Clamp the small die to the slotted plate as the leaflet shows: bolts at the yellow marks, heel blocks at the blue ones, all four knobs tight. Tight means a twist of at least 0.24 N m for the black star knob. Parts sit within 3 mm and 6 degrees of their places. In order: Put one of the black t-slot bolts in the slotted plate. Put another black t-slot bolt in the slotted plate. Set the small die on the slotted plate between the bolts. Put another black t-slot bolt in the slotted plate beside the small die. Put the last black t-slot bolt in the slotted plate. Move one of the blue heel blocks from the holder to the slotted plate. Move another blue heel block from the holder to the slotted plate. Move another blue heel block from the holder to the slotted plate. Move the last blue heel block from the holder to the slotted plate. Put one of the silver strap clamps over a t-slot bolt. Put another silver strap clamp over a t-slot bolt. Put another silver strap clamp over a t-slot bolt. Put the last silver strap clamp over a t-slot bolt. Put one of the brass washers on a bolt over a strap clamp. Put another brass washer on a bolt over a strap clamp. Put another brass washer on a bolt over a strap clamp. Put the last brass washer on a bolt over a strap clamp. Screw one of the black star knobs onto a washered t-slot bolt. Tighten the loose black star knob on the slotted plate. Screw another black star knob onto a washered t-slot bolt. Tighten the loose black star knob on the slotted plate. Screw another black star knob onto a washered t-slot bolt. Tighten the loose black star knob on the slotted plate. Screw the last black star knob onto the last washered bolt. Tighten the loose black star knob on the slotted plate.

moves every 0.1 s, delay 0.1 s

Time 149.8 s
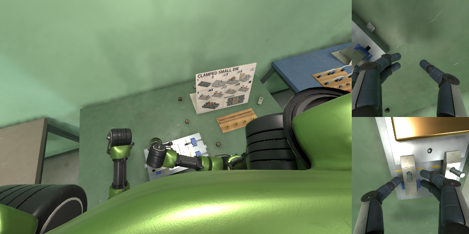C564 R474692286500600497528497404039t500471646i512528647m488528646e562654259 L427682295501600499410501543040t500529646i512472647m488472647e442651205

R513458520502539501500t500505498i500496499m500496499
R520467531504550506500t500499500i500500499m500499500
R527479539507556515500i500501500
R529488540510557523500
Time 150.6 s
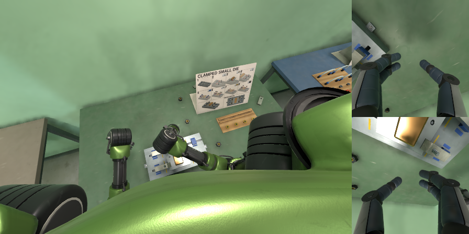C564 R486675306470594518429491430035t500473645i512526647m488526646e565653255 L427682295501600499410501543040t500529646i512472647m488472647e442651205

R516499521487552536500
R514500518484551536500
R513500517481549537500
R511500515479549537500
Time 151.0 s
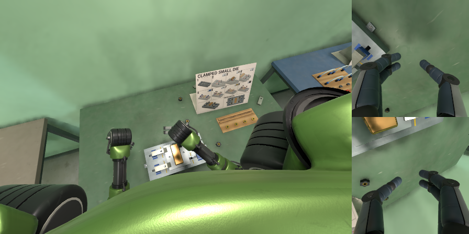C564 R492675315449579534414450488035t500473645i512526647m488526646e570651245 L427682295501600500410501543040t500529646i512472647m488472647e442651205

R511499515475548536500
R510499515472548533500
R510499517469548530500
R510500520466548527500
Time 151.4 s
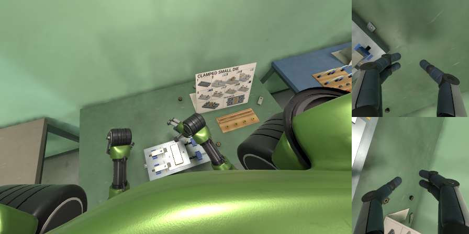C564 R495675321441566547455425548035t500473645i512526647m488526646e567649235 L427682295500600500410501543040t500529646i512472647m488472647e442651206

R511499525464548523500
R512499531463548519500
R515500543463549513500
R516502555465548507500
